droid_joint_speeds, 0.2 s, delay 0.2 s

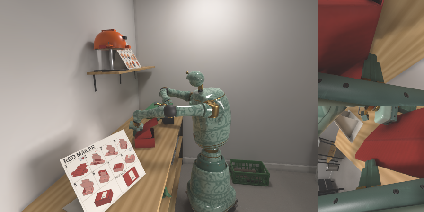R joints 115 33 -101 128 -144 48 92, 473 45 198, 44 70 -57, 41 -72 -57, 0. L joints 108 14 -111 60 -84 60 110, 676 41 73, 22 -36 -91, 97 -3 25, 0. Torso joints 231. Base. Camera 580 1560 668, -7 -97 -23, -100 8 -3

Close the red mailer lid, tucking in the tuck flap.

[-0.23, -0.02, -0.07, -0.03, -0.32, -0.01, 0.07, 1.00, 0.00, 0.01, 0.00, 0.02, 0.00, -0.01, 0.01, 1.00, 0.001, 0.000, 0.000, 0.00]
